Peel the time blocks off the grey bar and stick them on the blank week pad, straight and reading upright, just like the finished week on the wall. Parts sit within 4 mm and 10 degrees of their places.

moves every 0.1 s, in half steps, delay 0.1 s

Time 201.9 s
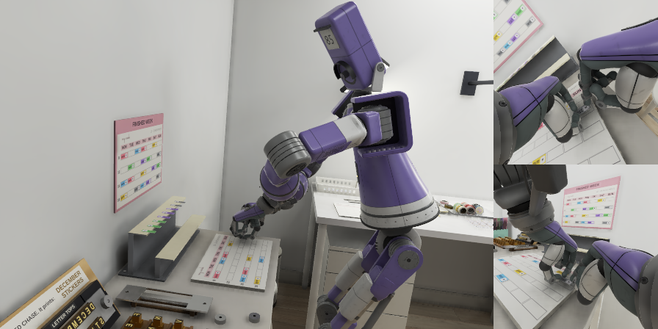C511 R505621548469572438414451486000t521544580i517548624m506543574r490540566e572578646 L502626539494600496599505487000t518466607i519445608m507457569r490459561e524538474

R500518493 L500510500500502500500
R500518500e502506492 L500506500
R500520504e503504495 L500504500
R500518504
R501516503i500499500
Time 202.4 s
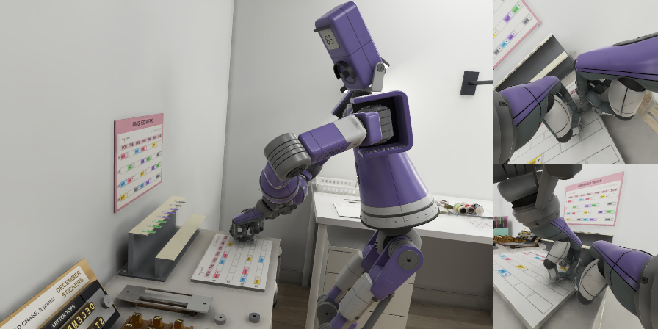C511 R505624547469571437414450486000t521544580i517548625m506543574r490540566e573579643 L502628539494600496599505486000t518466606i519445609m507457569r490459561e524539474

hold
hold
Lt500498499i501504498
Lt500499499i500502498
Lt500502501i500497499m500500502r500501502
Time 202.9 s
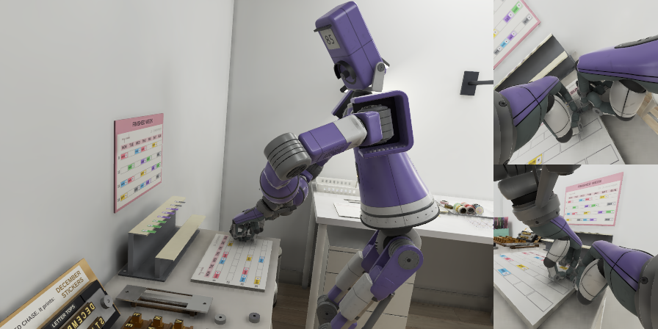C511 R505625547469571437414450487000t521544580i517548625m506543574r490540566e573580643 L502627539494600496599505486000t517466606i519445609m507457569r490459561e524539474

Lt500504500i499492499r500501505
Lt500506502i499491500
Lt500506502i499492500m499500502
Lt500502500m499500504
Lt500501499i500499500
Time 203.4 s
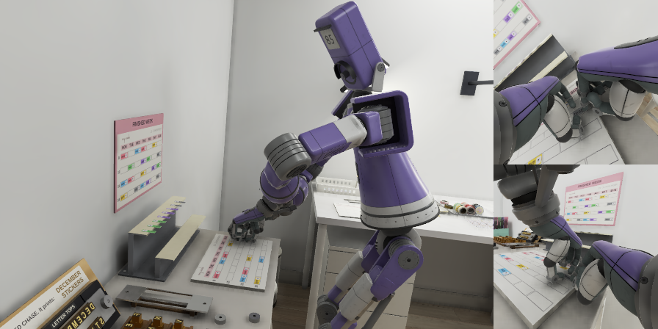C511 R505625547469571437414450487000t521544580i517548625m506543574r490540566e573580643 L502627539494600496599505486010t517471607i518435608m506457572r490460566e524539474

hold
Ri500498499 L503500499
L505498499
Ri500499500 L505492499e509506489
Ri500499500 L502484497e511504486
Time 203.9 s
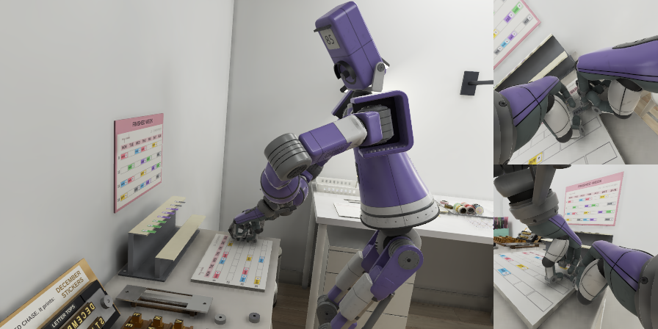C511 R505625547469571437414450487000t521544580i517547624m506543574r490540566e573580643 L503627539494600496599505486010t517471606i518435608m506457574r490460566e525540473

R502502504 L488476500500490500500e504498493
R501488505 L468468502500478500500e493492508
R501482505 L445454506502458501500e480488525
R505482503 L430438507502440501500e471484541
R518488501i500501500 L422426509501426503500e467484555
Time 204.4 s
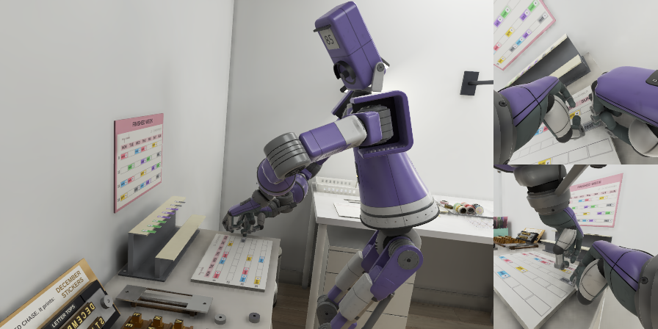C511 R505623547469572438414451486000t521544580i517547624m506543574r490540566e572578645 L495619539495600496600506507010t517471606i518435608m506457574r490460566e524539474

R525488501 L420422508501418503500e464476567
R531492503 L418428509502416501500e464476574
R536494503i500499500 L412430510502416501500e467480581
R537496504i500500501 L408440509500416500500e473490591
R536496503i500499500 L405452510501418503500e478494601
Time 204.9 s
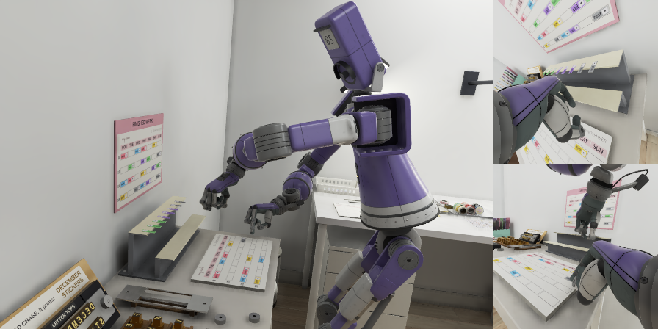C511 R512620548469572438414451486000t521544580i517548624m506543574r490540566e574578648 L474600541497600495570506571010t517471606i518435608m506457574r490460566e516533490

R532498501i500501500 L412476510501428503500e485500606
R528498503i500501500 L425494508501442503500
R527498502i500501500 L435504507499450502500
R527498502 L450512505499462502500
R527500502 L465518504499476502500
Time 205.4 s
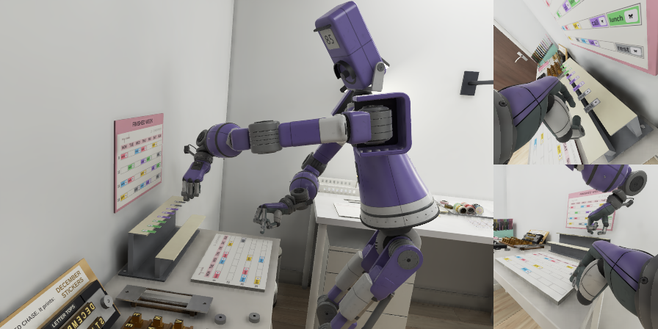C511 R521619549469572438414451486000t521544580i518546624m506543574r490540566e580578651 L454596544500600495518505598010t517471606i518435608m506457574r490460566e513534522

R522502502i500502501 L478522501501490503500
R514502499 L489518498
R507502500 L495514497499500502500
L497506498
hold
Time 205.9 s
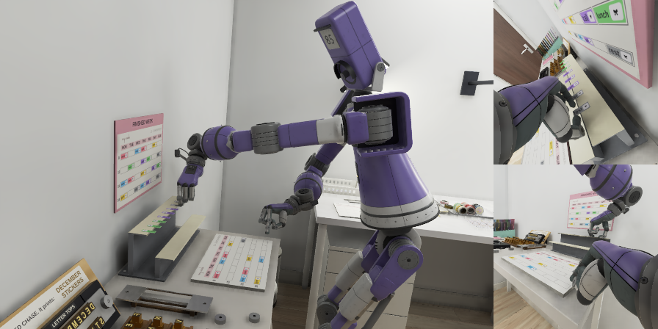C511 R524620549469572438414451486000t521544580i518548625m506543574r490540566e583578651 L451600544500600495513505599010t517471606i518435608m506457574r490460566e515536530

R500500500
hold
Li500501500
hold
L498502499
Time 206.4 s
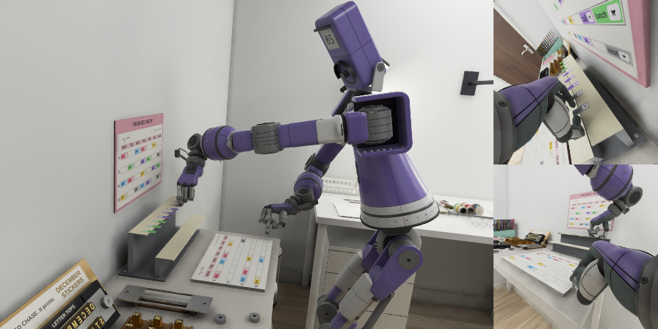C511 R524620549469572438414451486000t521544580i518548625m506543574r490540566e583578652 L451600544500600495514505599010t517471606i518435608m506457574r490460566e515536530

hold
hold
Lt500499500i500502500
Lt500495500i500505500
hold
Lt500496500i501505500
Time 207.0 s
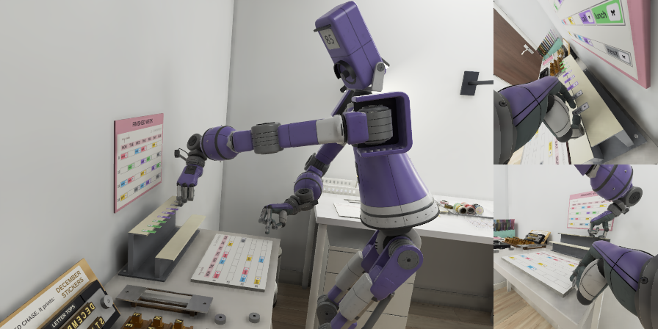C511 R524620549469572438414451486000t521544580i518548625m506543574r490540566e583578652 L451600544499600495514506599006t517468606i518438608m506457574r490460566e515536531

Lt500502500i501505500
Li501506500
Li500506500
Li500501499
Lt500497499i500501498m500500499r500500499
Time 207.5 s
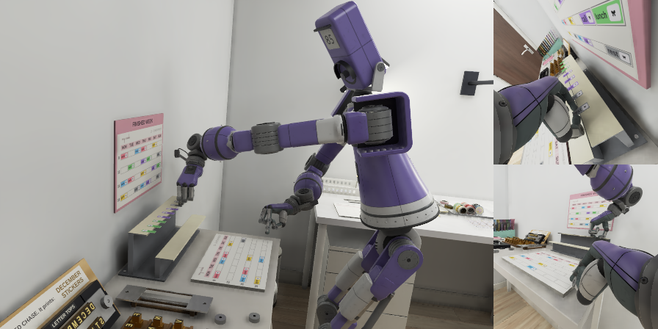C511 R524620549469572438414451486000t521544580i518548625m506543574r490540566e583578651 L451600544499600494514506599005t517470606i518444609m506457574r490460566e515536530

L500498500m500500497r500500497
L500492500i500502499
L508484498500504500500m500500497r500500497
L523480497500510500500t500499500i500502500m500500497r500499498
L542482493500520500500r500499498
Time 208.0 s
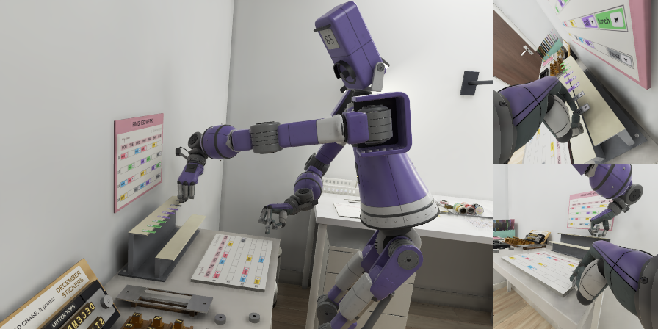C511 R524620549469572438414451486000t521544580i518548625m506543574r490540566e583578652 L452598544499600494516506599002t517467606i519445607m506457571r490459562e515535528

L559490491500530500500t500498500
L572496490498538499500e497492397
R500498500 L586510489499548497500e505494403
L601522488498558496500e512498402
L607534485499566497500e520506409
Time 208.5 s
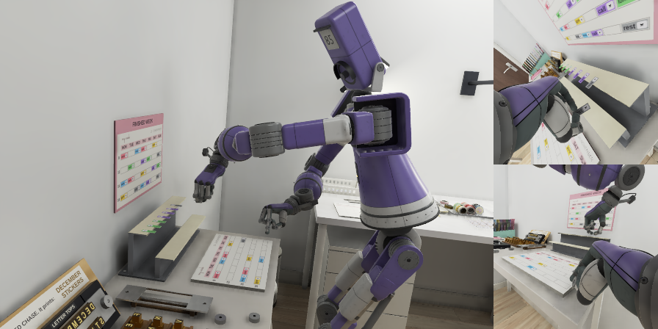C511 R524619549469572438414451486000t521544580i518548625m506543574r490540566e582578652 L472597541497600494551507585001t517466607i519445608m506457569r490459561e514534498

L609544486498568496500e523510420
L609550489498570496500e525512428
L608556491498572496500e525514440
L601558491499570497500e525514447
R500500500 L595558490499568497500e525514452
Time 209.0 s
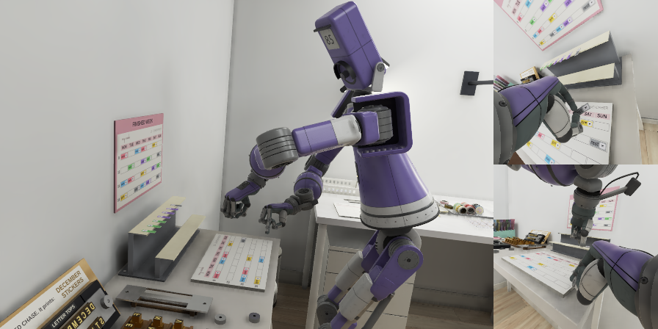C511 R524619549469572438414451486000t521544580i518548625m506543574r490540566e583578652 L499610538495600494592507539001t517466607i519445608m506457569r490459561e520537481

L587556492499566497500e525514459
R500502500 L579552494499562497500e530520458
L564542494499552497500e535526458
L554536493499538497500e536530461
L538526495500522500500e528526473
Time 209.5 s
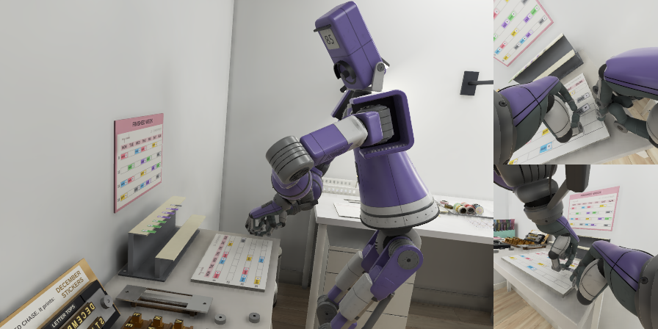C511 R524620549469572438414451486000t521544580i518548625m506543574r490540566e583579652 L517623537494600496599505491001t517466607i519445608m506457569r490459561e528542471

R500500500 L525514497502510501500e521520485
L512508500e511512493
L504504500e504506498
hold
hold
R497504486 L497504501
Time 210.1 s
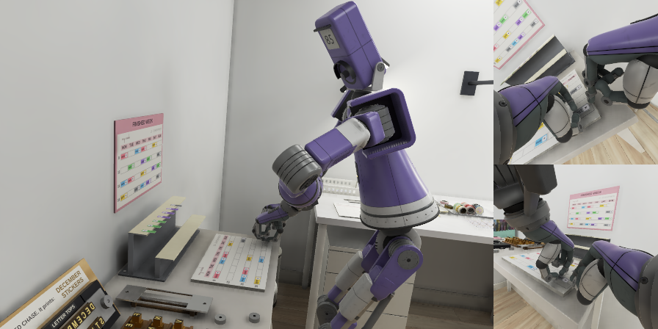C511 R524620549469572438414451486000t521544580i518548625m506543574r490540566e583579651 L521625536494600497599506486001t517466607i519445608m506457569r490459561e530545469

R495508474 L499508502
R496512472e487512476 L499510502
R497514482 L500512500500502500500
R500518493 L500512500
R501520498 L500508500
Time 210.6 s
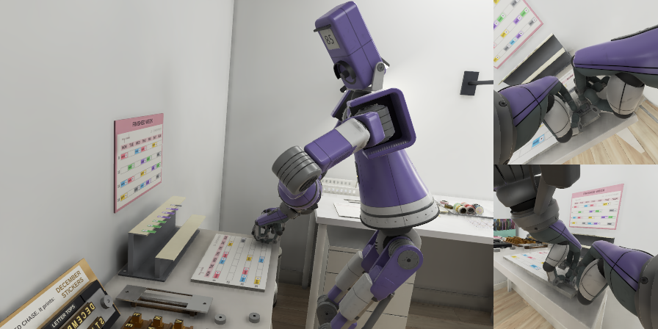C511 R524623544469572438414451486000t521544580i518548625m506543574r490540566e581581647 L521627537494600496599506486001t517466607i519445608m506457569r490459561e530547469

R501520503
R501520503
R502516504 Lt501498499i501504499m500499499
R501514503
hold
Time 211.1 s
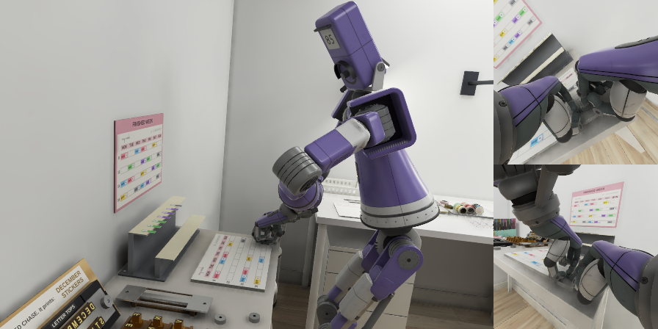C511 R524625544469571437414450487000t521544580i518550625m506543574r490540566e583582646 L521628537494600496599506486001t517466607i519445609m506456568r490459561e531547470

hold
Ri499497499 Li500503498
Lt500499500i500501500
Lt500501500i500499500
Ri500496499 Lt500502500i500498500
Lt500503500i500497500
Lt500503500i500497500
Ri500495498 Lt500506501i499492500m500500501r500500501
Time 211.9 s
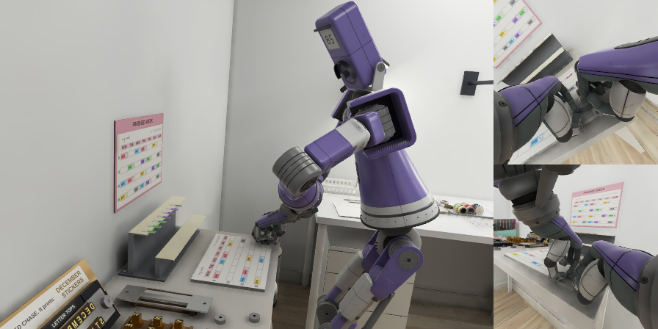C511 R524625544469571437414450487000t521544580i517550625m506543574r490540566e583582646 L521628537494600496599506486003t517468607i519443609m506456568r490459561e531547470

Lt500504500i499490499m500501504r500501503
Lt500501500m500501505r500501504
Li499498499m500500504
Ri500496499 L500500500m500500503r500500502
L504500500
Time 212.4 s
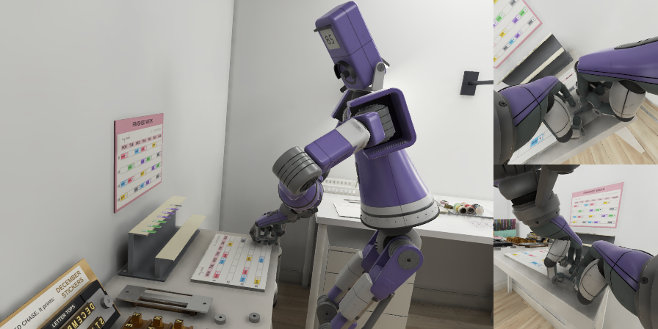C511 R524625544468571437414450487000t521544580i517549625m506543574r490540566e583582646 L521627537494600497599506486011t517471607i518434608m506457573r490460565e531547470

Ri500495498 L507496500i500501500m500500501r500500501
Ri501494498 L505490499
R498512503 L498482496500498500500
R500500504i501493498 L481476500500490500500
R500486504 L460470501500480500500
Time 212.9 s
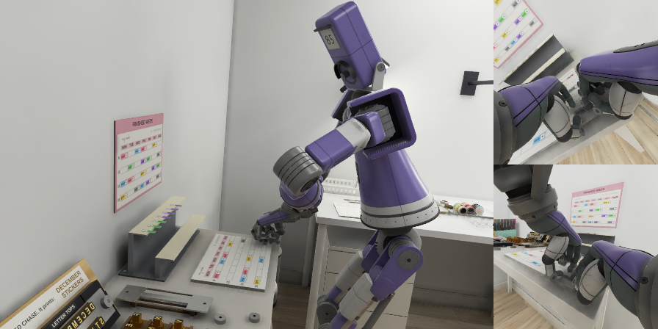C511 R524625544469571437414450487000t521544580i517549625m506543574r490540566e583582646 L522625536494600496599506486010t518471607i517435608m506457574r490460566e531546469

R499482497 L432456501500462500500e478478517
R498484485i499500500 L412442498502446501500e471472525
R496488467i499502501 L397434496502434501500e469472532
R493490454i499503501e474510466 L395436492502430501500e470478538
R491492445i500503501e470512456 L395438492502428501500e469482544
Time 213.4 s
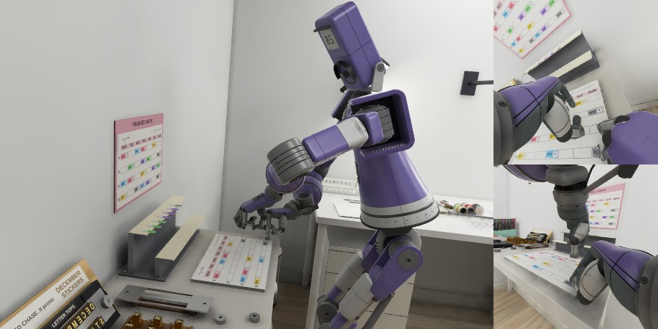C511 R523622541469572438414451486000t521544580i518545624m506543574r490540566e580582645 L504613536495600496597506523010t518471607i517435608m506457574r490460566e526541473

R491494441e473514451 L393442491500428500500e469484551
R491494441e480512448 L392446493500428500500e468486560
R492494439e481512446 L385452496501426503500e468488572
R493498442e483512447 L387464497501428503500e470492585
R492498444e484510446 L389474498501432503500e472494596
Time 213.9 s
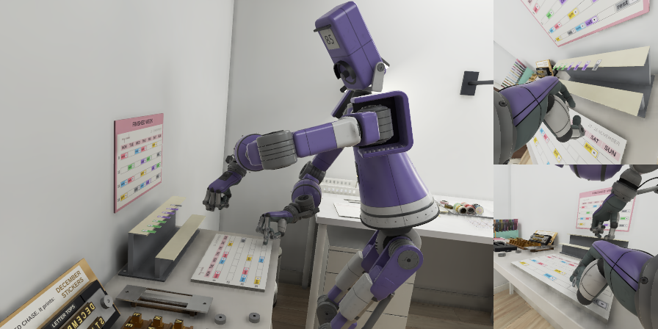C511 R521620525469572438414451486000t521544580i518547624m506543574r490540566e573586630 L474598534498600495559506581010t518471607i517435608m506457574r490460566e516536491

R493498446e486508450 L400488500501440503500e478496601
R493498449e488506451 L415502502501450503500
R496498453e490504454 L437512504499464502500
R495498455e490502454 L454516503498476503500
R495502462 L471520501498488503500
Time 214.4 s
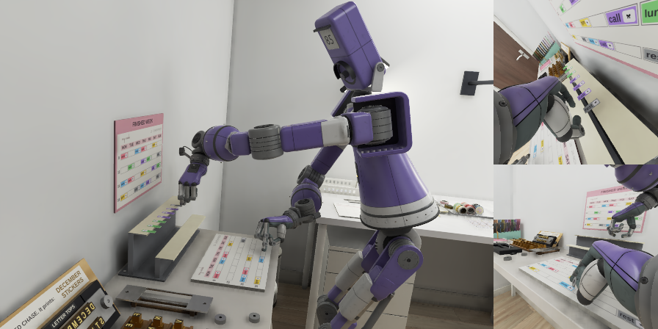C511 R519619512469572438414451486000t521544580i518547624m506543574r490540566e570587617 L452596534501600495517505598010t518471607i517435608m506457574r490460566e513536516

R496502472 L485520498
R498502485 L494514499
hold
hold
R500500500
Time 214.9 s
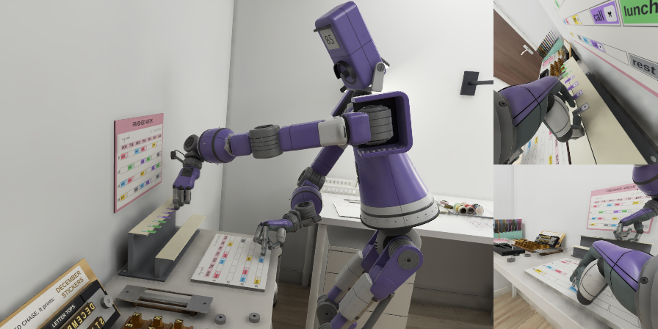C511 R519620507469572438414451486000t521544580i518547624m506543574r490540566e570588613 L449600534499600494513506599010t518471607i517435608m506457574r490460566e514537520

hold
Lt500496499i501505500
hold
Lt500496500i501505500
Lt500502500i500505500
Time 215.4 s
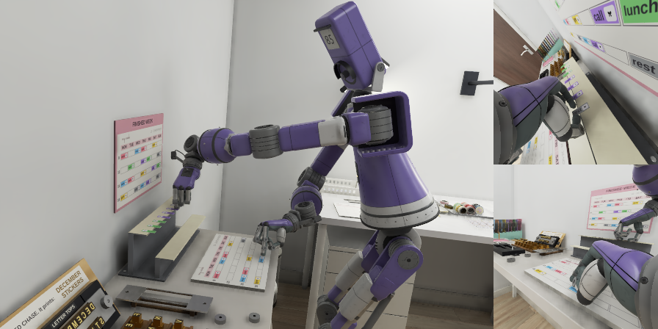C511 R519620507469572438414451486000t521544580i518547624m506543574r490540566e570588613 L449600534499600494513506599006t517468606i518439608m506457574r490460566e514537520

Li500505500
Li500505500
Li501505500
Li500503500
Lt500498499i500502498m500500499r500500499
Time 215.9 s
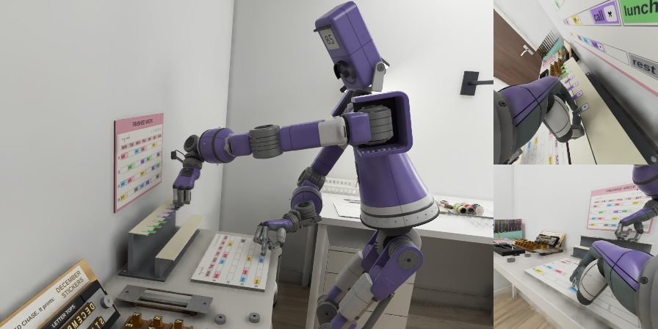C511 R519620507469572438414451486000t521544580i518547624m506543574r490540566e570588613 L449600534499600494513506599005t517470606i519444608m506457574r490460566e514537520

Lm500500497r500500497
L499500502t500497499i500502498
L499494502m500500497r500500497
L503488499500502500500i500502500m500500497r500499498
L511484493500506500500r500499498
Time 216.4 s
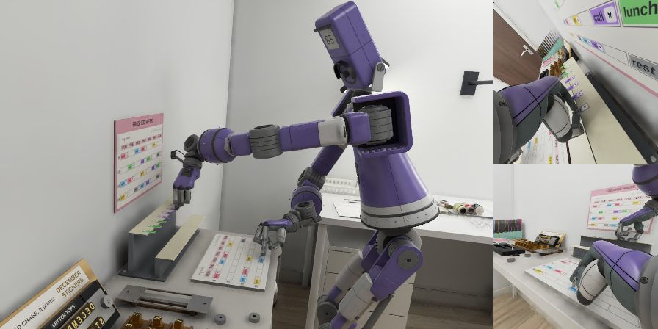C511 R519620507469572438414451486000t521544580i518547624m506543574r490540566e570588613 L449599534499600494514506599002t517468605i519445607m506457571r490459563e514537520

R500498500 L523482481500514500500t500499500i500502500
L541484464500524500500t500498500
L556490450500534500500
L573502437499546497500i500503498
L584512431499554497500e542492354
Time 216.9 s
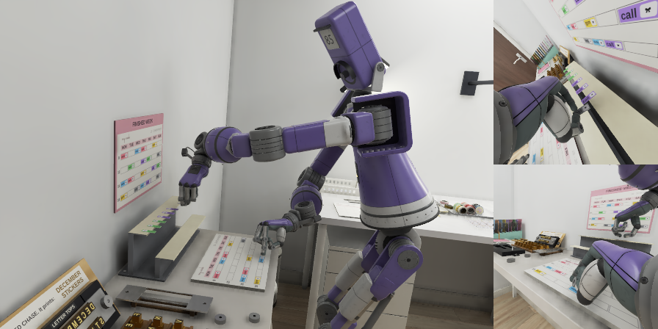C511 R519619507469572438414451486000t521544580i518547624m506543574r490540566e570587613 L459595527498600494533506594001t517467606i519445608m506457569r490459561e516536492

L589524430498560496500e556488358
R500498500 L590532433499562497500e566488372
L589542437499562497500e576492382
L589544442499562497500e583492394
L589548446499562497500e590494405
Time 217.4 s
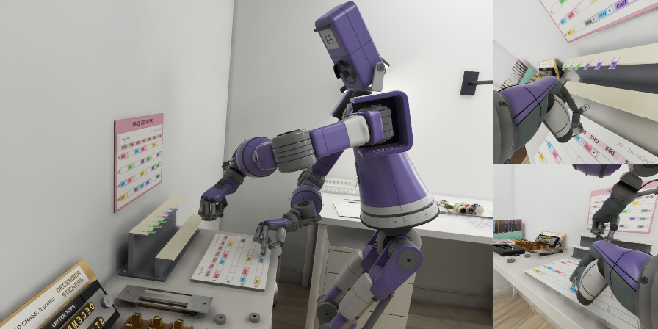C511 R519619507469572438414451486000t521544580i518547624m506543574r490540566e570587614 L481603510496600494576507564001t518467607i519445608m506457569r490459561e533534460

L587552450499562497500e594490414
R500500500 L583554456498562499500e593486428
R500502500 L580554460498562499500
L574550467498558499500
L565544474501552498500
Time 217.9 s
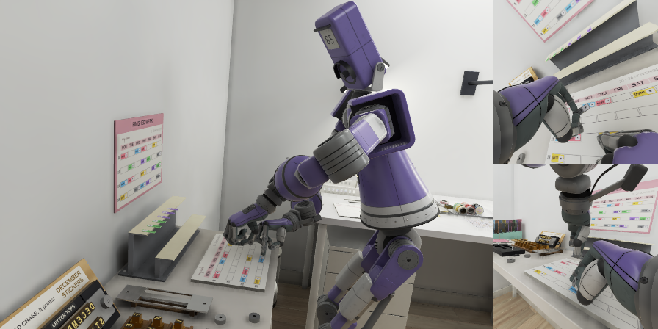C511 R519619507469572438414451486000t521544580i518547624m506543574r490540566e570587613 L503616498494600495599506514001t518467607i519446608m506457569r490459561e556531443

L555538482501542498500
R500502500 L544530485501530498500
L531522491500516500500
L519514495
L510506499
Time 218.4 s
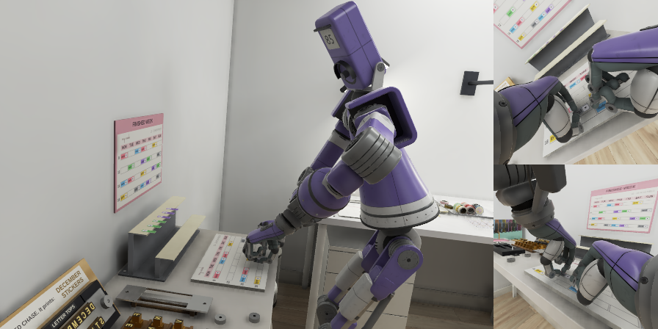C511 R519620507469572438414451486000t521544580i518547624m506543574r490540566e570587613 L514624494494600496599506486001t518467607i519446608m506457569r490459561e564529439

hold
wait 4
L499500502
hold
hold
hold
